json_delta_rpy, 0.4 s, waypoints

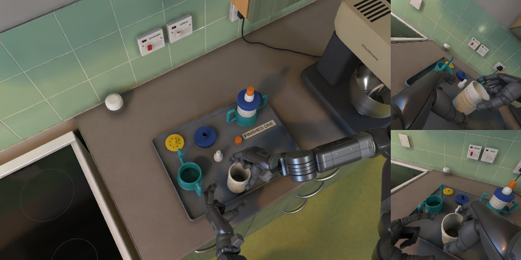R 448 -215 103, 16 44 -88, 94 -35 0, 54, tips 15 0 125, 14 93 125, 6 44 73, -10 41 62, -21 39 58. L 437 -151 74, 17 -94 -31, -98 -17 0, 88, tips 15 5 125, 23 -98 126, 6 -98 125, -10 -40 66, -21 -39 60. Base. Camera 296 130 1137, 31 -32 -90, -77 -64 -3

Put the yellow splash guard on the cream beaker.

{"right": {"position": {"x": -0.8, "y": -7.1, "z": 19.9}, "rotation": {"roll": 0.3, "pitch": 0.0, "yaw": 0.0}, "grip": 0.55, "thumb": {"thumb_x": 0.5, "thumb_y": 0.9, "thumb_z": 0.0}, "index": {"index_x": 0.5, "index_y": -0.9, "index_z": 0.0}, "middle": {"middle_x": 0.0, "middle_y": 0.1, "middle_z": 0.3}, "ring": {"ring_x": 0.0, "ring_y": 0.0, "ring_z": 3.1}, "little": {"little_x": 0.3, "little_y": 0.2, "little_z": 0.4}}, "left": {"position": {"x": 0.1, "y": 0.0, "z": -0.1}, "grip": 0.91, "thumb": {"thumb_x": 0.2, "thumb_y": -0.2, "thumb_z": -0.2}, "index": {"index_x": -0.1, "index_y": 0.0, "index_z": 0.0}, "middle": {"middle_x": 0.0, "middle_y": 0.0, "middle_z": -0.1}, "ring": {"ring_x": -0.1, "ring_y": 0.6, "ring_z": -0.1}, "little": {"little_x": 0.4, "little_y": 0.0, "little_z": 0.8}}}
